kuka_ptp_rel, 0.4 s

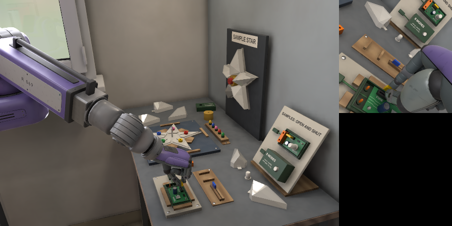R joints 58 69 27 42 -44 -69, 428 -422 56, 9 -3 -100, 96 -25 10, 0, tips 16 43 122, 16 58 121, 7 33 71, -8 29 64, -17 31 56. Torso joints 706. Base. Camera 109 -1011 542, 42 82 -38, 88 -47 -6

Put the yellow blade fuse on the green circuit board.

PTP_REL {A1 -1.96, A2 -0.01, A3 -1.9, A4 -7.75, A5 2.89, A6 10.48}
